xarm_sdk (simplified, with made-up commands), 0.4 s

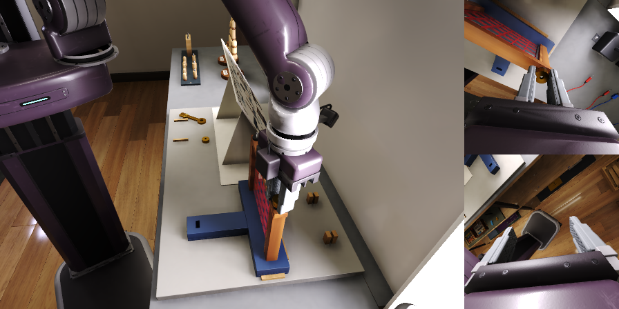R 319 -146 319, 16 41 -90, 67 -72 -21, 94. L 510 382 228, -1 0 -100, 100 -5 -1, 24. Base. Camera 749 143 602, -66 39 -64, 51 86 1
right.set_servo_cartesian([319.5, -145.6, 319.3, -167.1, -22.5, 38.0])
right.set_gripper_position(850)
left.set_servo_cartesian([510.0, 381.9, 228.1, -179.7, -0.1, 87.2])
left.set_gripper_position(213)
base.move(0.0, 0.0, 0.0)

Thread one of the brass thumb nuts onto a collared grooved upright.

right.set_servo_cartesian([320.1, -145.0, 319.2, -167.1, -22.5, 38.0])
left.set_servo_cartesian([509.5, 382.6, 223.9, -179.8, 0.4, 68.5])
left.set_gripper_position(349)
